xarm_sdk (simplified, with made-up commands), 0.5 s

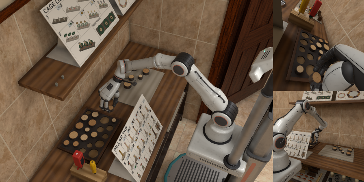R 733 81 97, 2 3 -100, 35 94 4, 30, tips 21 40 176, 34 91 178, 9 91 178, -15 60 80, -31 59 72. Base. Camera 87 1050 1523, 29 -61 -74, -90 -44 1
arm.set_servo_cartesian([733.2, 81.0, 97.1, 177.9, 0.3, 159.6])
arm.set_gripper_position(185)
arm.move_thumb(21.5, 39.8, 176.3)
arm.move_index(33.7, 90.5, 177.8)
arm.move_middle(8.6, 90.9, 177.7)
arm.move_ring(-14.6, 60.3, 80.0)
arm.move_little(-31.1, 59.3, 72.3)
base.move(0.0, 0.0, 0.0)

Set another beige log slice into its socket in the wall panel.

arm.set_servo_cartesian([698.6, 199.5, 94.1, 177.4, -0.2, 175.7])
arm.set_gripper_position(91)
arm.move_thumb(22.2, 51.1, 173.1)
arm.move_index(32.6, 84.0, 176.0)
arm.move_middle(8.5, 85.3, 175.8)
arm.move_ring(-14.9, 60.7, 79.9)
arm.move_little(-30.5, 59.2, 72.2)
base.move(0.1, 0.0, 0.0)
